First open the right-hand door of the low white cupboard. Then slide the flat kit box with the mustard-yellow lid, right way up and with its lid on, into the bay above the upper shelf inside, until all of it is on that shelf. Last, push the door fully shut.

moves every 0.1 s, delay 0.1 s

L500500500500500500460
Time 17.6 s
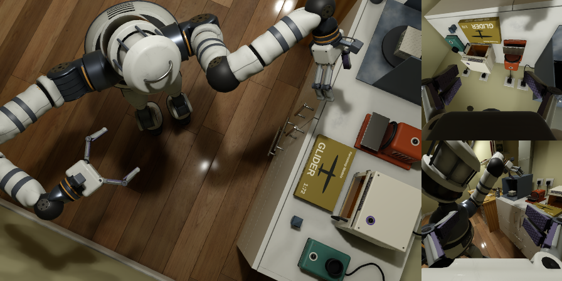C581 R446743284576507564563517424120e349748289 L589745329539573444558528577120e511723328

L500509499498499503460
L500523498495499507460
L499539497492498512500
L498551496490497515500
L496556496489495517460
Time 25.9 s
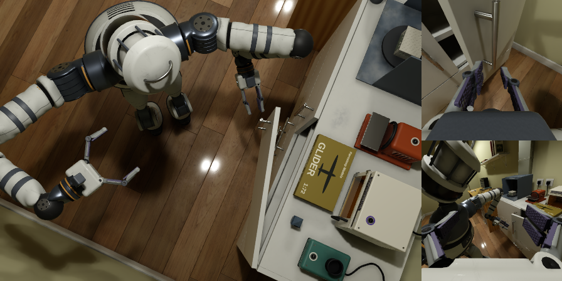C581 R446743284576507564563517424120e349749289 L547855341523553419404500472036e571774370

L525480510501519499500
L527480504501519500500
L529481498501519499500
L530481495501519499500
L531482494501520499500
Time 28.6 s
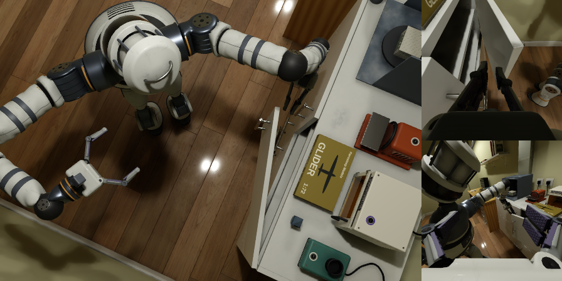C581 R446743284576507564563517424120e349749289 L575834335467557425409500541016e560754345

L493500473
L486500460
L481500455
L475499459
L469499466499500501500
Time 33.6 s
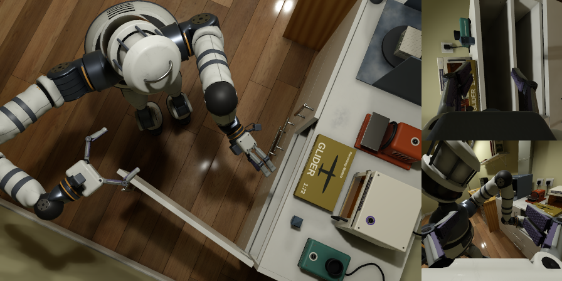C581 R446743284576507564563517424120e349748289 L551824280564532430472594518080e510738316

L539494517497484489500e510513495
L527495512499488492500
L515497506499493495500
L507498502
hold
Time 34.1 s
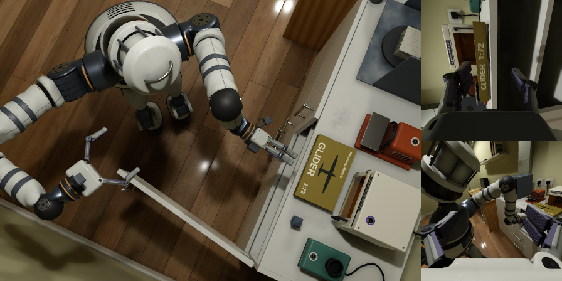C581 R446743284576507564563517424120e349749289 L568821287583518447485598509080e513744314

L500500500
hold
hold
L510499496501497500500
L521498491501495501500
L533497487501493502500
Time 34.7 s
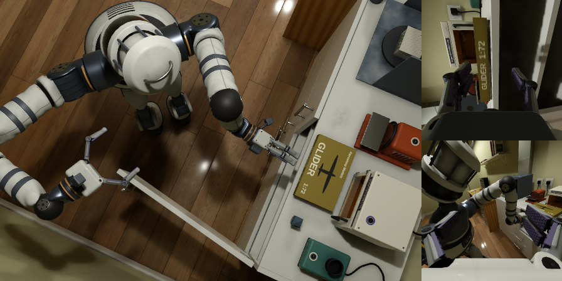C581 R446743284576507564563517424120e349749289 L572821286585517449485598509080e514744314

L539497484501492502500
L539498484501493502500
L535501485501495502500
L526505489
L518508493
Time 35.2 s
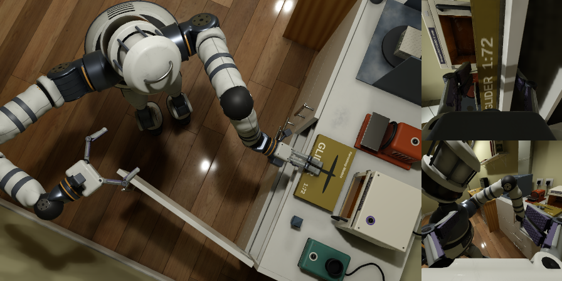C581 R446743284576507564563517424120e349749289 L590820278589520460481598508080e520744316

L509510496500500500500
L502510499
L492507504
L483505508
L478504510
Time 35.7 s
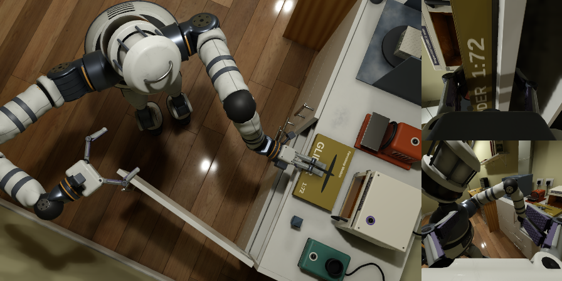C581 R446743284576507564563517424120e349749289 L592823278589519460482598508082e523749314

L476504511e492496499
L478504510
L481503509
L487497506500500500500
L491491504499500497500
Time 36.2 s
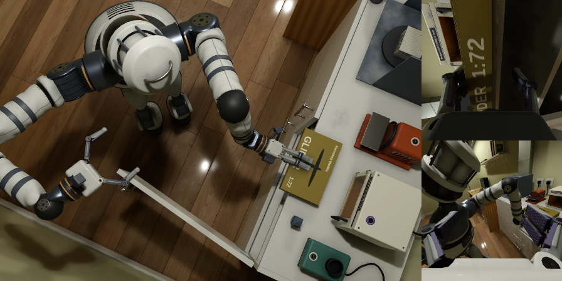C581 R446743284576507564563517424120e349749289 L581823283589519459482598508081e518747314

L492488503497500493500
L490490504495500489500
L491494504495499489500
L493496503496500491500
L496498502498500494500
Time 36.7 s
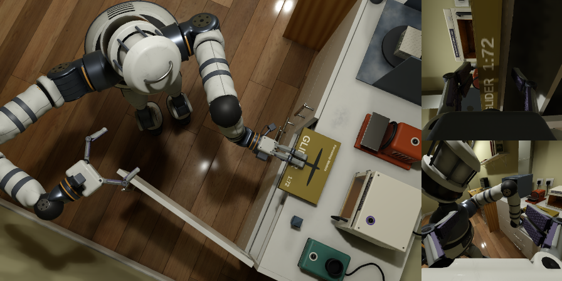C581 R446743284576507564563517424120e349749289 L577819285591504459496600502080e513749311

L498499501499500497500
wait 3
L500500501500500500460
L500500500500500500460
L500500500500500500460
hold
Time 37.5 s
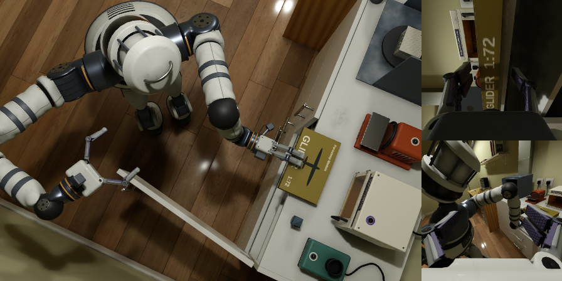C581 R446743284576507564563517424120e349749289 L576818285591500459500600500080e512752310

hold
L500500500500500500460
L500500500500500500475
hold
hold
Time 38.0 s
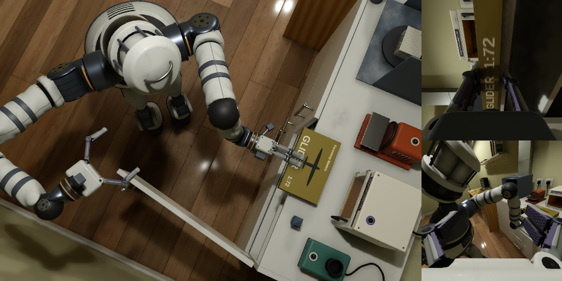C581 R446743284576507564563517424120e349749289 L576819285591500459500600500036e512752310

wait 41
L495497502
L486492507e498490503
L473489512e500486505
L461491517e494489503
L454496521
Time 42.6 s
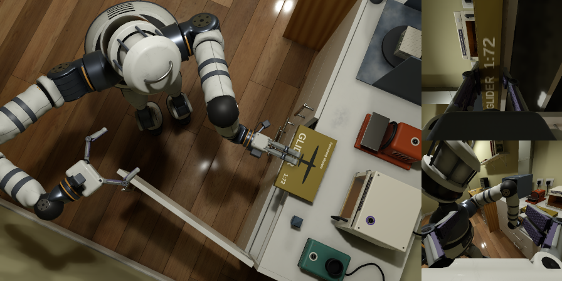C581 R446743284576507564563517424120e349749289 L572817287591501459500600500036e511748311

L453501521
L460515518
L476535511
L489550505
L496556502
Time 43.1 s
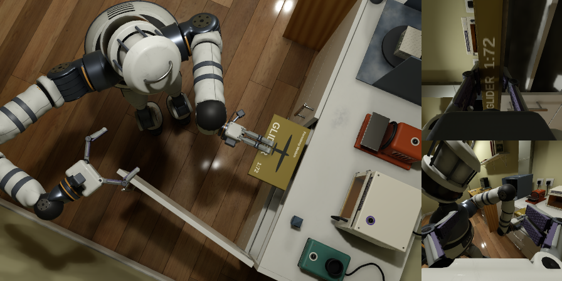C581 R446743284576507564563517424120e349749289 L550821297591500459500600500036e503755308

L499555500
L504553498
L510544496
L515528494
L515513493
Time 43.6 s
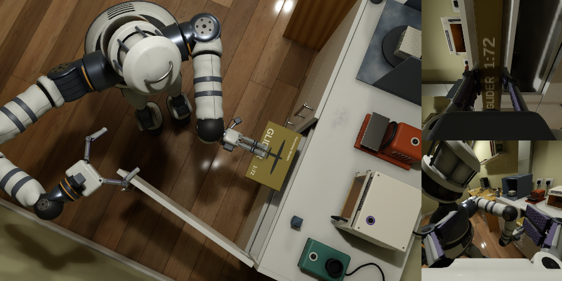C581 R446743284576507564562517424120e349749289 L551848296591499459501600500036e503783306

L509505495
L504502498
hold
hold
hold
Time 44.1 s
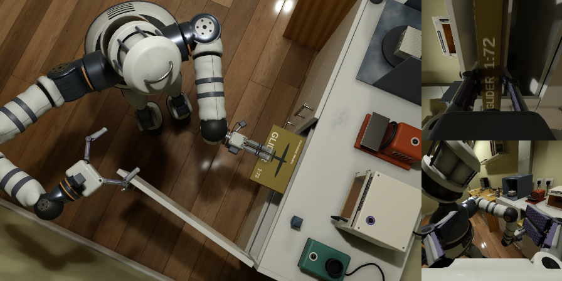C581 R446743284576507564563517424120e349749289 L555852294591500459500600500036e505785307

L500500500
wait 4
L512501495
L525503488
L536505482
L540505481
L538505482
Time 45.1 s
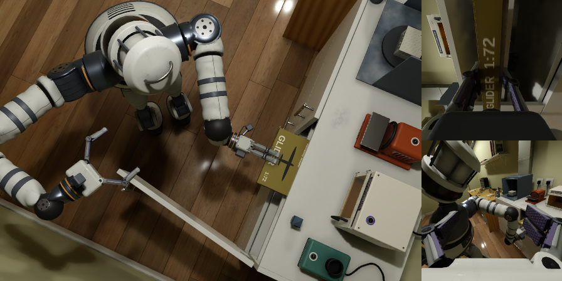C581 R446743284576507564563517424120e349749289 L564853290591499459501600500036e509786307

L530505486
L520506490
L512507494
L506505497
hold
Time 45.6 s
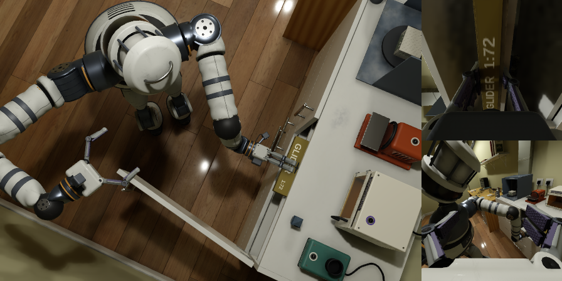C581 R446743284576507564563517424120e349749289 L578856284591500459500600500036e516789309

hold
hold
hold
L499500500500500500526
hold
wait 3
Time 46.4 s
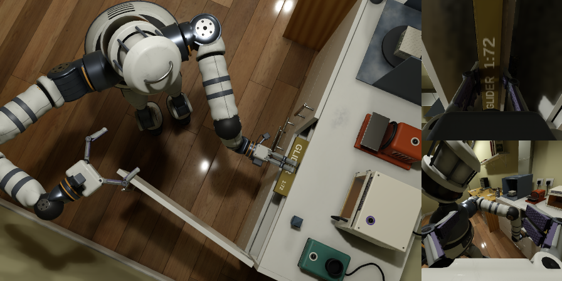C581 R446743284576507564563517424120e349749289 L578856283591500459500600500036e516790309

hold
hold
hold
L499500501
L492500504
L484500507
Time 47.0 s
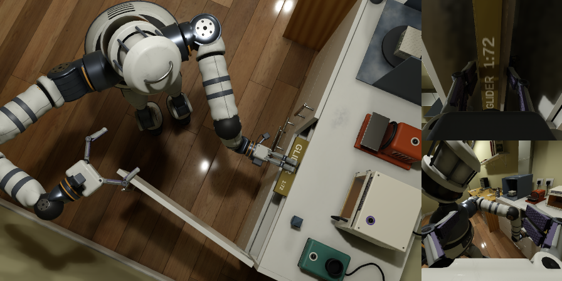C581 R446743284576507564563517424120e349749289 L578856284591500459500600500062e516790309

L477499510
L474499512
L477499511
L484502508
L491514504
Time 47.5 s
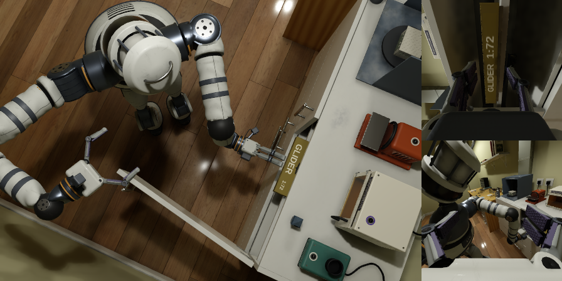C581 R446743284576507564563517424120e349749289 L567856289591500459500600500062e511789308

L499524500
L511522495
L521512490
L525505488
L525502489
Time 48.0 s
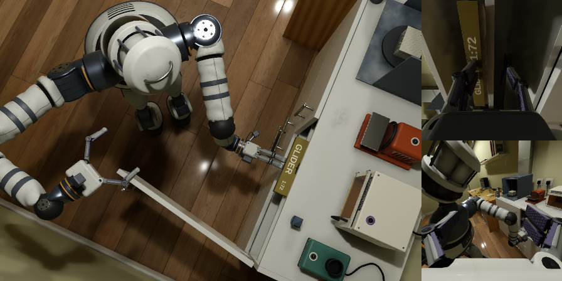C581 R446743284576507564563517424120e349749289 L571864287591499459501600500062e512797311

L525500488
L525499489
L522500490
L519500492
L512500495
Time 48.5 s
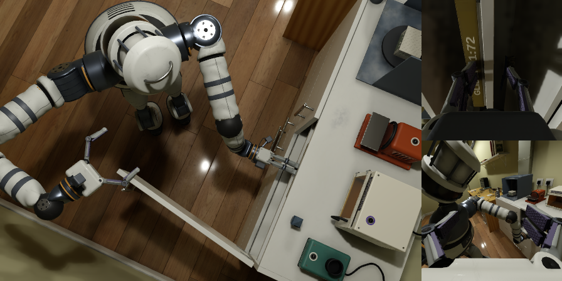C581 R446743284576507564563517424120e349749289 L583865281591499459501600500062e518799313

L505500498
L501500499
hold
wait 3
Re500508496
Re499517493
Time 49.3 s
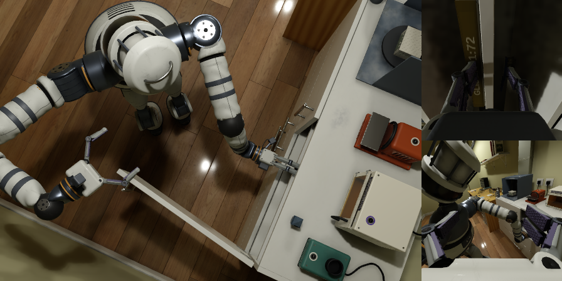C581 R446743284576507564563517424120e349749289 L585865280591500459500600500062e519799313

Re499521492 L500500500
Re500522492
Re501522492
Re502521492
Re503519492
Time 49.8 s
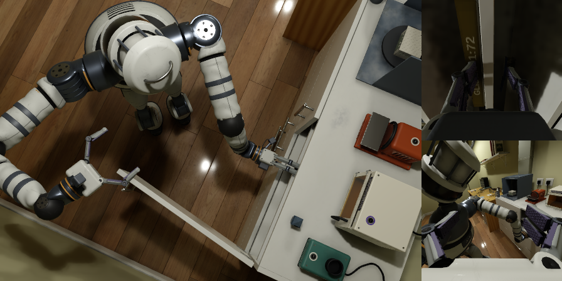C581 R446743284576507564563517424120e349759285 L585865280591500459500600500062e519799313

Re504520493 Le500500500
Re505521493
Re506521493
Re507522493
Re510522492
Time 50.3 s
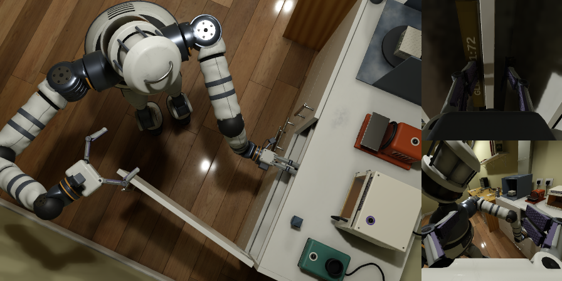C581 R446743284576507564562517424120e351769281 L585865280591500459500600500062e519799313

R500500500500500500460e512523492
R501507493500501500460 L491500505
R503517484499502501460 L479499510
R504529474497504503500 L465496517500501500500
R506537467496507504460 L457492521500502500500
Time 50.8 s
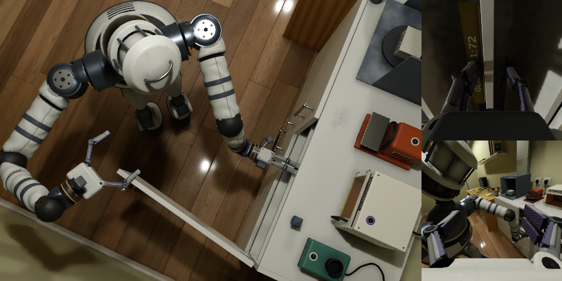C581 R446746281577508563561517423106e355778279 L581865282591500459500600500062e518798313

R506542464496508505460 L461479520502506502500
R507544463496508506460e505510498 L473465515505511504500e491458488
R508543463495508506460e507510497 L488454509507515504500e497447490
R509545463495509506469e507510497 L496450506507516505500e507443496
R509545465495509505500 L500449503507516505500e510440502
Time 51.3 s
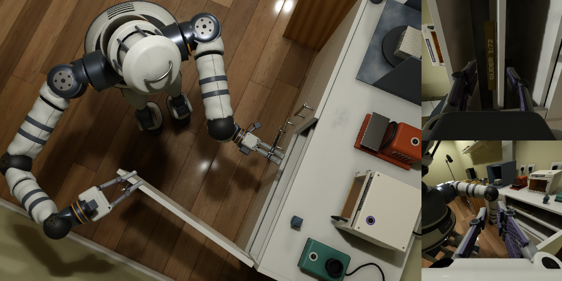C581 R450767263583518552550516415015e358782277 L565852291583509445494600508062e511781307

R510546466495510506500 L500449503507517505500e508442507
R511546467495510506500 L501451503507517505500
R512547467495510506500 L503452504507517505500
R513547469494511506500 L505453503507517505500
R514548471494511507500e509511498 L506454504507517506500
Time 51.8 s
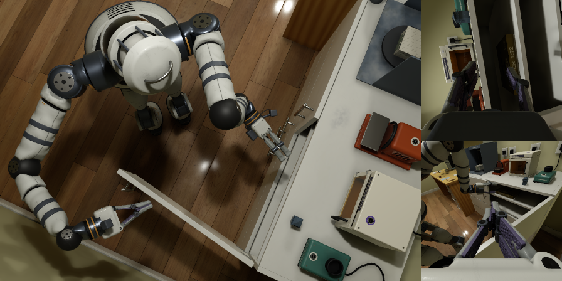C581 R455791246588529537535513407000e362787276 L565826293562525426489597523062e513751311

R514549473494512507500e510513498 L508455504507517506500
R516549474494512507500e510512499 L509457504508517506500e498457527
R517549477493513507500e509511499 L511458504508517506500e498463527
R519551479493513508500e509512500 L511459505508517506500e499471525
R520545487494512507500 L510464505506515505500e499483515
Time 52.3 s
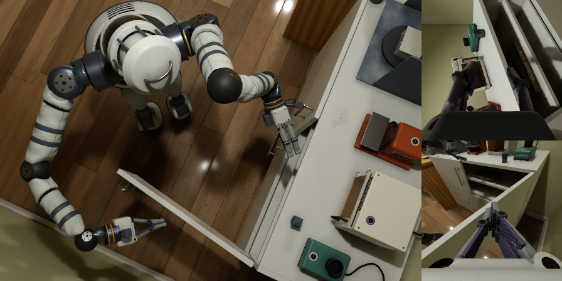C581 R463816232589542517516507401000e368793274 L569804294534541415488591540062e511727324

R519534496495510505500 L508472504505511504500e499495505
R519520508496507503500 L505483502503507502500e499499500
R520508518 Le500501499
R525501526499503501500
R531499530500504500500
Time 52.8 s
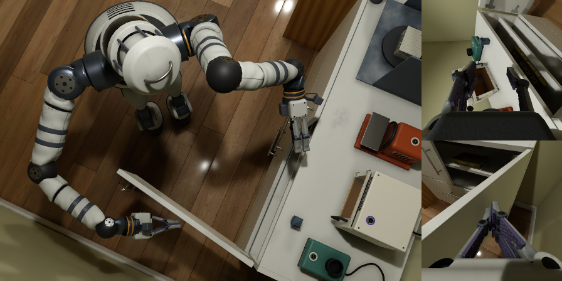C581 R472832231587550502502500400000e371797275 L572792296516550415491587549062e511723327

R538499534500505499500e510491494
R539499531500505499500e516490492
R534498525500504500500e520490491
R528499519500503500500e519497494 L500500500
R526498516e519528505
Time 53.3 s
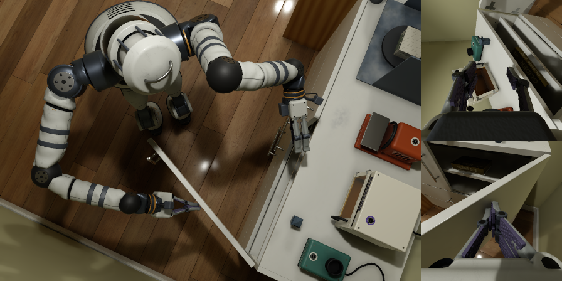C581 R490832247586550494493500400000e377793271 L572792296516550415491587549062e511723327

R528499515500502500500e526561519
R532501511500504500500e539574530
R536501509500506499500e550563534
R539501508500507500500e553543531
R541501508500507500500e553527527
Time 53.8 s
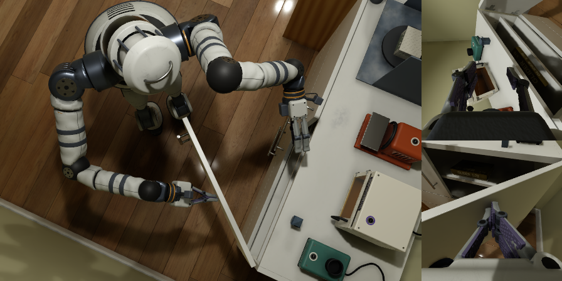C581 R506831254586550490489500401000e393817280 L572792296516550415491587549062e511723327

R541501506499506500500e549515522
R538500503499505500500e543507518
R534500501499504500500e538501515
R531499500499504499500e533497513
R529499498499504499500e529494510
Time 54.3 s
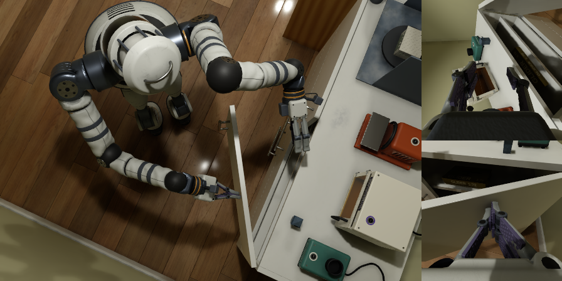C581 R525832256585551483480500402000e417824291 L572792296516550415491587549062e511723327

R527500497500504500500e528492508
R524500496500503500500e525491506
R521499496499503500500
R520500495499503500500
R519499495499503500500
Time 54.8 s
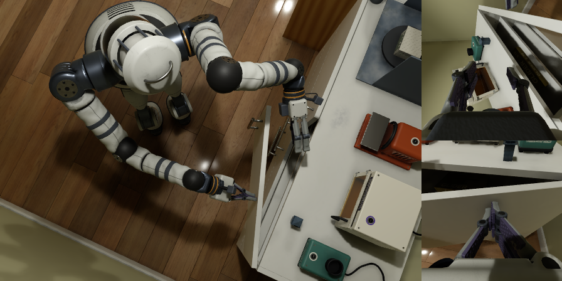C581 R537832255584550478475501403000e431820295 L572792296516549415491587549062e511723327

R517499495
R515499495500502500500
R513500494500502500500
R513499494499502500500
R512500494499502500500
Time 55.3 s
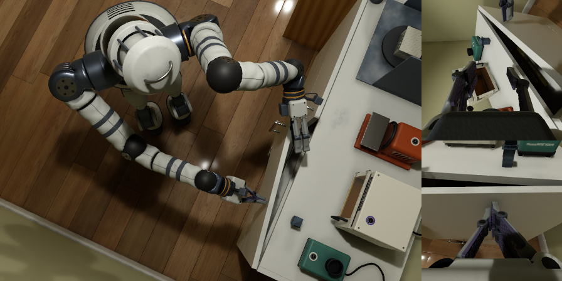C581 R547832252583550474470501405000e439813295 L572792296516549415491587549062e511723327

R512499494
R512499494500501500500
R510499495500502500500
hold
R502499499
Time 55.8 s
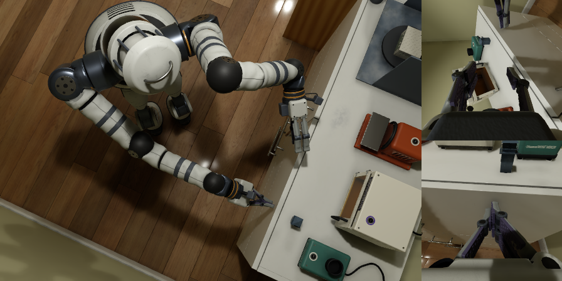C581 R553832249582550472467501406000e446805296 L572792296516549415491587549062e511723327

hold
hold
R489496505498498496540 L500500500500500500540
R475491510496497491540 L500500500500500500540
R462487516495496487540e451556504 L499500500500500500540
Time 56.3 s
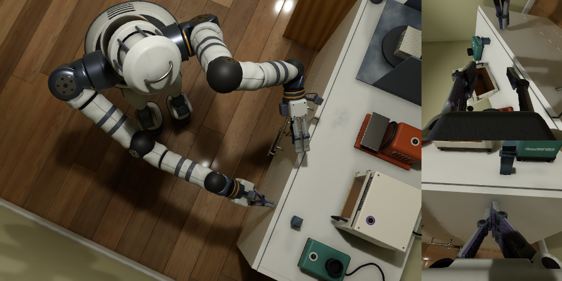C581 R553831249582550471467500406000e444807296 L572792296516549415491587549062e511723327

R457484520495495484540 L500499500500500500540
R462486519495496485540 L500500500500500500540
R472489514496496489540 L500500500500500500527
R485494508498497494540
R495498503500498497540
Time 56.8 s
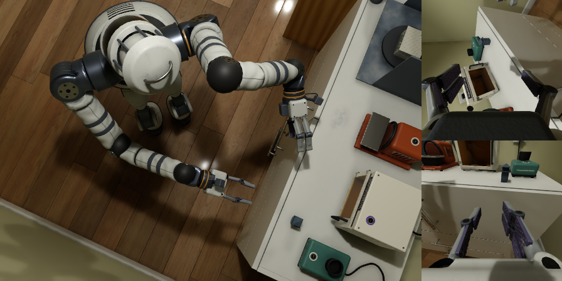C581 R533824258593526473473499404047e421829299 L572792296516549415491587549119e511723328

R500500501500499499540
R500500500500500500538
hold
hold
hold
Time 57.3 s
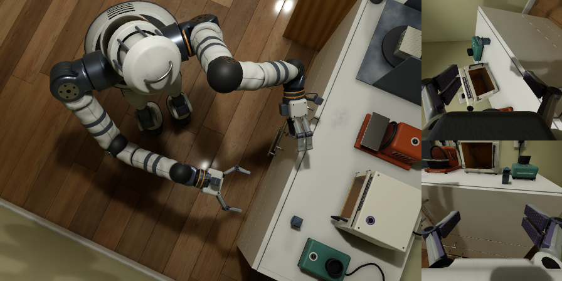C581 R532823259594524474474499403117e419830300 L572792296516549415491587549120e511723328

hold
hold
hold
hold
hold
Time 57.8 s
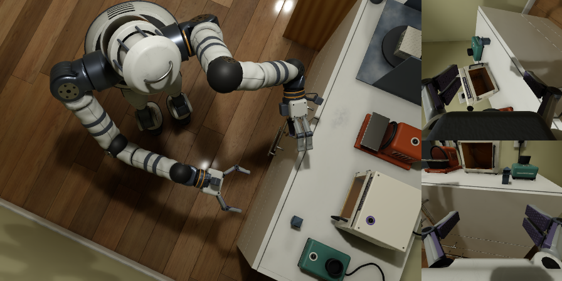C581 R532823259594524474474499403120e419830300 L572792296516549415491587549120e511723328

hold
hold
hold
hold
hold
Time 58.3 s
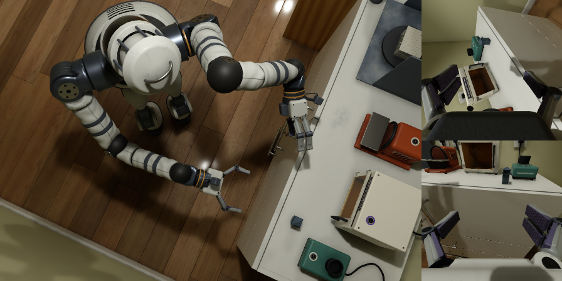C581 R532823259594524474474499403120e419830300 L572792296516549415491587549120e511723328

done
